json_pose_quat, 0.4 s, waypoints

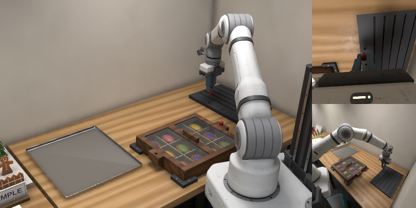R -88 -669 92, 1 -1 -100, -93 -38 0, 14. Base. Camera 611 861 869, -25 -85 -46, -96 28 1
{"arm": {"position": [-0.088, -0.669, 0.092], "rotation": [0.001, 0.830, -0.558, 0.005], "gripper": 0.014}, "base": [0.000, 0.000, 0.000]}

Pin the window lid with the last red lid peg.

{"arm": {"position": [0.014, -0.562, 0.121], "gripper": 0.000}}
